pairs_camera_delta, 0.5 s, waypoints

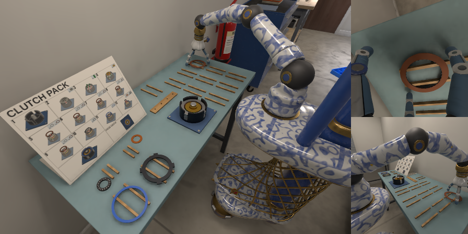R 143 -393 1254, -2 65 76, 17 75 -64, 142, tips 0 -88 143, 75 44 144, -76 43 144. Base. Camera 604, 0 -72 -69

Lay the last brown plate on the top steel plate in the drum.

position x=+0 y=+0 z=+0 grip=-12 thumb thumb_x=+0 thumb_y=+0 thumb_z=+0 index index_x=-21 index_y=-12 index_z=+6 middle middle_x=+20 middle_y=-12 middle_z=+6 | base forward=+0 left=+0 turn_left=+0.0
